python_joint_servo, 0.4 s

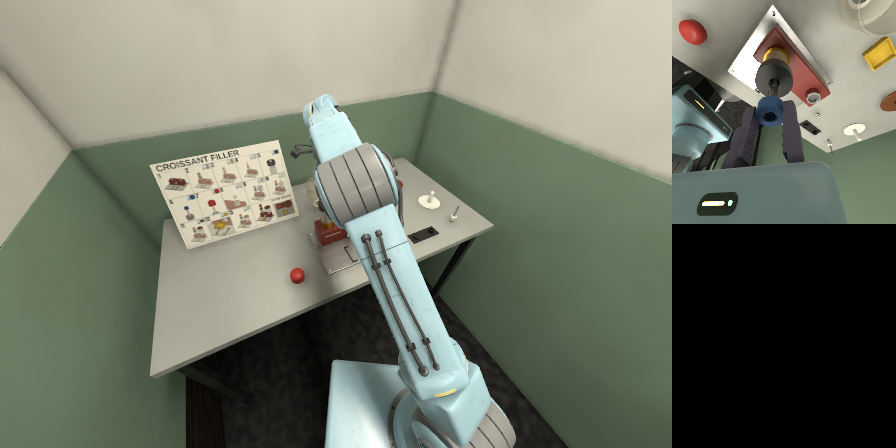R joints -44 41 -34 66 -8 96 76, 595 269 242, 0 -1 -100, 100 -4 0, 28. Torso joints 437. Base. Head 5 45. Camera 21 191 646, 70 6 -71, 8 -100 0
arm.servo_j([-0.770, 0.707, -0.596, 1.143, -0.138, 1.678, 1.325])
arm.gripper.move(0.028)
torso.move(0.437)
base.move(0.000, 0.000, 0.000)
head.move(0.084, 0.789)

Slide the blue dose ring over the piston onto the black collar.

arm.servo_j([-0.781, 0.714, -0.597, 1.203, -0.092, 1.587, 1.359])
arm.gripper.move(0.000)
head.move(0.083, 0.789)
